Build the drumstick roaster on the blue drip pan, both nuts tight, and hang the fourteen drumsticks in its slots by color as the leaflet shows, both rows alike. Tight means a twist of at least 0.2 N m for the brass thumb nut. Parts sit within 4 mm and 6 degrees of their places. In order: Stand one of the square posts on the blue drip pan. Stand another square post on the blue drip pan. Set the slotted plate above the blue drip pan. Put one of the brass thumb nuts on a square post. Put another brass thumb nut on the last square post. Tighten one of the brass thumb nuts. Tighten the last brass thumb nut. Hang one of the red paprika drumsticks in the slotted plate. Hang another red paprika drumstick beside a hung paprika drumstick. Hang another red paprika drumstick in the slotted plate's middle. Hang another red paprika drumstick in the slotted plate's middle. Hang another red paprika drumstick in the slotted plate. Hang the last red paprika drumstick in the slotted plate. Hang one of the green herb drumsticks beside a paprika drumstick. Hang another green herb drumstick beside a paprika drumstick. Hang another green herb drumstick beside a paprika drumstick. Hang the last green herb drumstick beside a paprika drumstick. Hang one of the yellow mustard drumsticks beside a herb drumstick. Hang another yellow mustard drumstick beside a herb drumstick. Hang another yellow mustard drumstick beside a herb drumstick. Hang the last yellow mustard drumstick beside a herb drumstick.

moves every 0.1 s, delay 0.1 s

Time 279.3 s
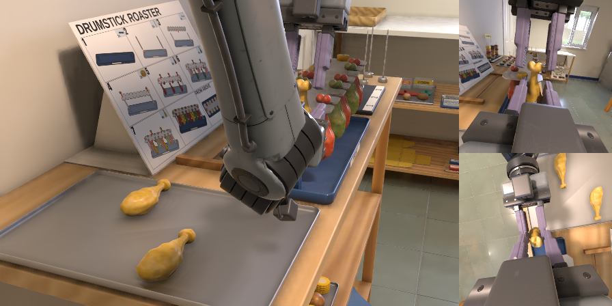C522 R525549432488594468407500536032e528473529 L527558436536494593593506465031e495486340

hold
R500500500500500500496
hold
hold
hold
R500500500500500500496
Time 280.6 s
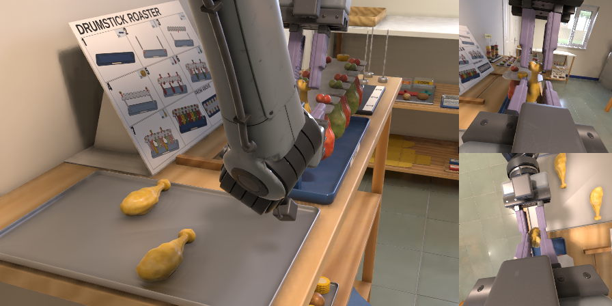C522 R525549432488594468407500536020e528473529 L527558436536494593593506465030e495486340

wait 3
L500500500500500499515
hold
L501500500500500500500
hold
hold
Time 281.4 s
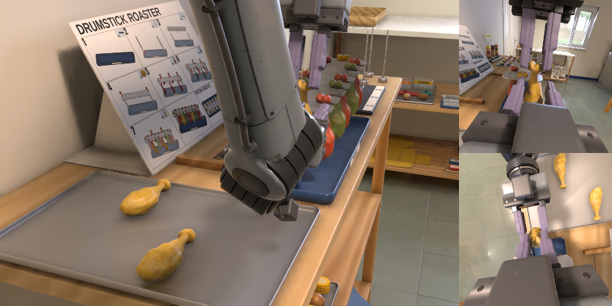C522 R525549432487594468407500536020e528473529 L527558436535493593593506465045e495486340

hold
R501500502 L498500497
R502500505 L497500493
R509501509 L493502488498500501500
R519504513 L487505485495500502500
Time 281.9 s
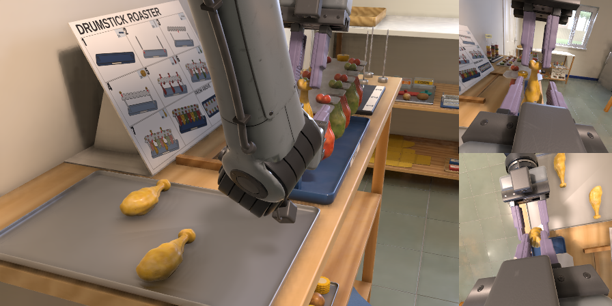C522 R528549435487594468407500536020e530473531 L525559432535496593593506465045e494485339

R529507516 L479509489488500504500
R538510519e520507521 L472513500480500506500
R539510525 L466516508475500509500
R533508536 L464518512471500510500
R527507545 L464518513470500510500
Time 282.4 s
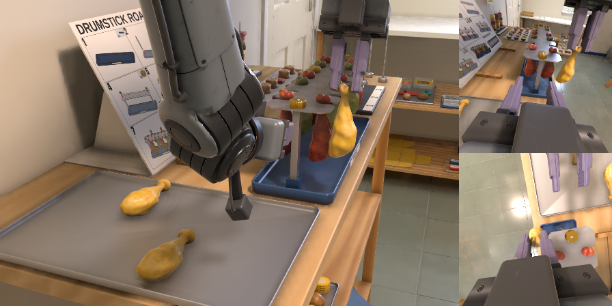C522 R547554450487594468407500536020e543475547 L508567434532541585593503463045e483471336

R523506551e546477550 L463517512469500510500
R521505552e550471547 L462517511469500511500
R519504552e559471542 L461517510469499511500
R520504553e576476535 L462517510469499511500e473495539
R520505553e589479525 L462515510469499511500e472498551
